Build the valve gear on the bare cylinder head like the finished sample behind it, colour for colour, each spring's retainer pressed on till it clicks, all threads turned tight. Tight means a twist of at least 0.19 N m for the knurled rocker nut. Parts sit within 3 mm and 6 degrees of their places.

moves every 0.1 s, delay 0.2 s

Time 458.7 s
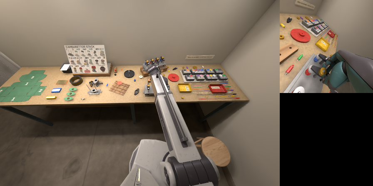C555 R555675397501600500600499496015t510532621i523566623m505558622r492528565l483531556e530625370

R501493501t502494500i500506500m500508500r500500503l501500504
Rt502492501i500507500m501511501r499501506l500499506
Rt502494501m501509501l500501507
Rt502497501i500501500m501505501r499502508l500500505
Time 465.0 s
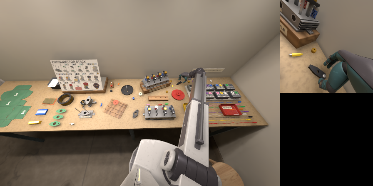C555 R618692426500600500450500586042t515519622i523576623m506576623r491531578l482532570e623640383

hold
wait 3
R498503499t500505500i500496500m500496500
R495506499t500506500i500494500m500495500
R495511499i500494500m500495500
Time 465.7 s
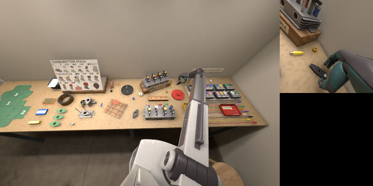C555 R618695426500600500448500585042t515519622i523576623m506576623r491531578l482532570e624641383

R497514499500501500500t500504500i500494500m500495500
R499511500t500504500i500494500m500495500
R500507500t500504500i500494500m500495500
R500504500t500504500i500497500m500495500
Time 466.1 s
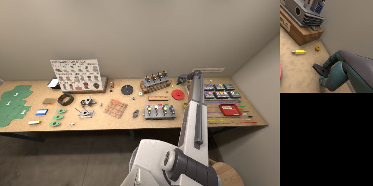C555 R616699426500600500448500586030t515525622i523569623m506570623r491531578l482532570e622645383

R500503500500499500500t500504500i500500499m500495500
Rt500502500i500501500m500494500
Rt500504499i500496500m500498499
R501503500t501511497i499492499m500496498r500499496l501500498
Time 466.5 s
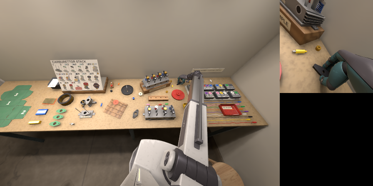C555 R616700426501600500448500585022t515527622i523565623m506564623r491531578l482532570e622646383

Rt501518494i499490498m499493496l502499496
Rr500499496
Rt501518494i499491498m499492497r500499496l502499496
R500501501r500499496l501499496
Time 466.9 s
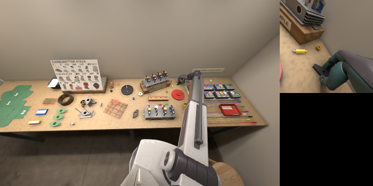C555 R616701426501600500448501585019t515528622i523562623m506563622r492531575l483531567e622646383

R500495501r500499496l501499496
R500487500500502500500r500499496l501499496
R500477499500510500500t502518494m500492497r500499496l501500497
R499469498500519500500r500499496l501500498
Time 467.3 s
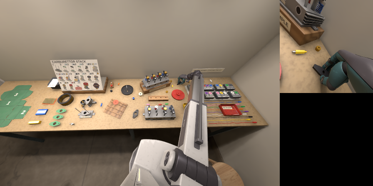C555 R616699426500600500448501585019t514528622i524562623m506563623r492529571l483530562e622646383

R495461494500527500500r500499496l500501498
R491457490500532500500
R485459485500533500500r500500496l500501499
R479462480500534500500
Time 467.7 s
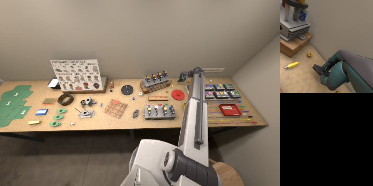C555 R614685424500600499478501598019t514528622i524562623m506563623r492528567l483530559e615634377

R474470475500534500500
R471478471500534500500
R468485468499534499500
R467491467498534499500
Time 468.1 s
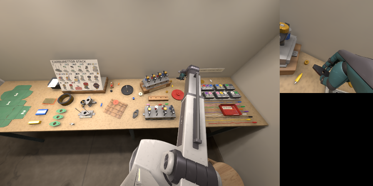C555 R604670415499600500529500596019t514528622i524562623m506563623r492528565l483531557e595620365

R466495467499534500500
R467498466499534500500
R467499465499535499500
R467500466499534499500
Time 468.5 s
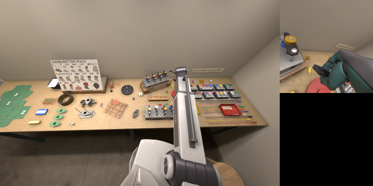C555 R589666400499600501573500568019t514528622i524562623m506563623r492528565l483531557e570616355

R467500467498533500500
R468500469498532500500
R474500474498525500500t503518494r500501498l501500500
R482500481498517501500
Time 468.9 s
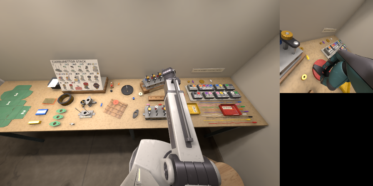C555 R576666388500600502596499530019t514528622i524562623m506563623r492528565l483531557e550616350

R491500490498509501500
hold
hold
hold
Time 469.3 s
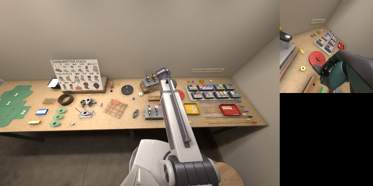C555 R567665379501600501600499502019t515528622i524562623m506563623r492529565l483531557e541616349

R501500500
B493502500
B481504500
B468506500
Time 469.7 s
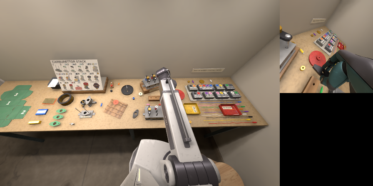C555 R567666379500600500600500502019t515528622i524562623m506563623r492529565l483531557e541616350

B457509500
B449511500
B443512500
B441513500
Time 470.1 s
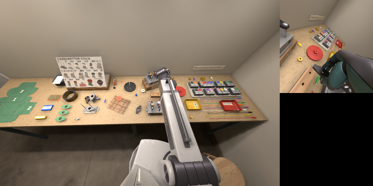C555 R570667385500600500600500503019t515528622i524562623m506563623r492529565l483531557e544617355

B442512500
B447511500
B453510500
B463508500
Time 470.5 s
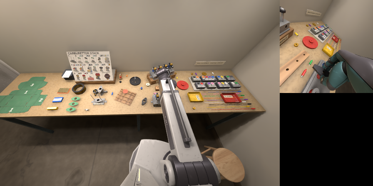C554 R563667380500600500600500502019t515528622i524562623m506563623r492529565l483531557e538617353

B476505500
B489502500
hold
hold
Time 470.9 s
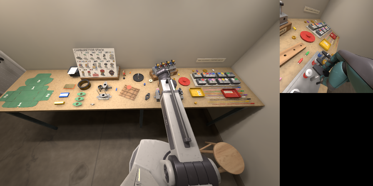C555 R568668382500600501600500502019t515528622i524562623m506563623r492529565l483531557e542619354

hold
hold
R500505498
R499510497
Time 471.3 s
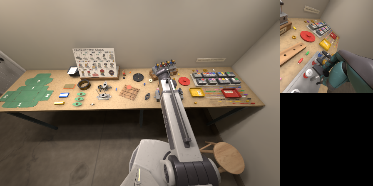C555 R569667386500600500600500503019t515528622i524562623m506563623r492529565l483531557e543618356

R500507498
R501502499
hold
hold
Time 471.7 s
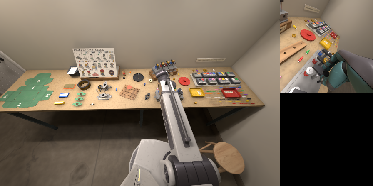C555 R569670385500600500600500503019t515528622i524562623m506563623r492529565l483531557e542620355

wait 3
R501500501
R501502502
R501503502t504518494i498491498m500493498r499500498
R501503501
R501502500
R501502500
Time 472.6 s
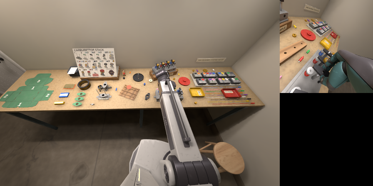C555 R569671385500600500600500503019t515528622i523562623m506563623r492529565l483531557e542621356

R501503500
R501504500
R501504501
R502504501
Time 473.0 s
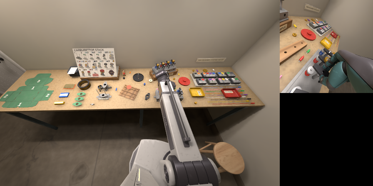C555 R568672385500600500600500503019t516528622i523562623m506562623r492529564l483531557e542622356

R502504500t501519494
R501504500
R501505500
R501505500
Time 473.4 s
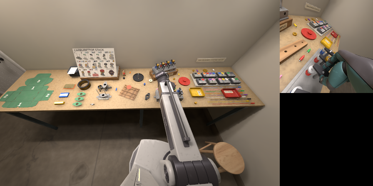C555 R569674385500600500600500503019t516528622i523562623m506562623r492529564l483531557e542623356

R501504500
R501504500
R502504500
R502503501
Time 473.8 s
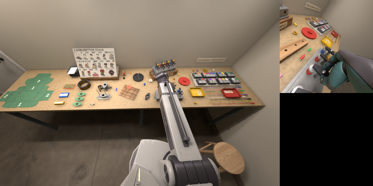C555 R568677385500600500600500503019t515528622i523562623m506562623r492529564l483531557e542625356

R501502501
R501501500
R501500500
hold
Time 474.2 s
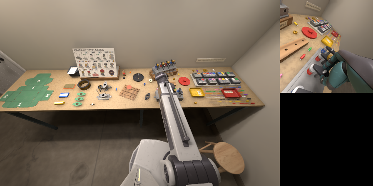C555 R568678385500600500600500503019t515528622i523562623m506562623r492529564l483531557e542626356

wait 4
Rt502516495i500493498m500494497
R502500500500499500500t501507498i500497499m500498499r500500499l500500501
Rt500499500i499500500m500501500r500500501l501500500
R501500501500500500500i499501500r499500500l501500500
R501500501m500501500r500500499l501500500
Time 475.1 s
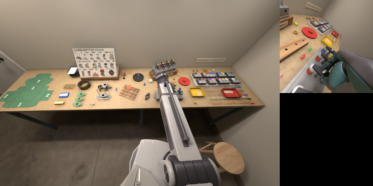C555 R569678385500600500600500504020t515527622i523562623m507563623r492529565l483531557e542626356

R501499500t500499500i500501500m500501500r500500499l499500500
R501495500t500498500i500502500m500502500l500500501
R501491500t500495500i500508500m500507500r500500502l500500502
R501488500i501508500m500507500r500500503l501499505
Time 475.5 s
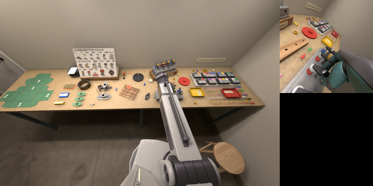C555 R568677385500600500600500504023t515526622i523564623m507564623r492529565l483531556e542626356

R502487501t500499500i501505500r499502509l500501509
R502491501t500501500l500501506
Rr500501505l499502506
R501500500t500501500r500501503l500501506
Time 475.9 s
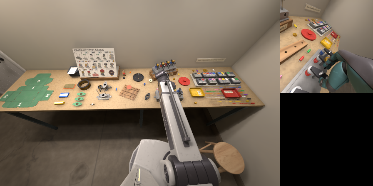C555 R569672385500600500600500504034t515522622i523571623m507571623r492530572l483531563e542622356

Rr500501503
Rr500501503l500501504
hold
hold
